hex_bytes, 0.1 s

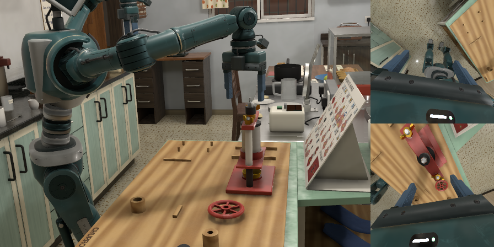R 149 274 1227, 1 100 0, 83 0 -56, 86. L -220 148 1811, 0 100 0, 36 0 -93, 110. Base. Camera 1442, -2 27 96, 100 6 0

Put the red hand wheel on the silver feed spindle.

70582D89E800800800000800800800800800800000800800800
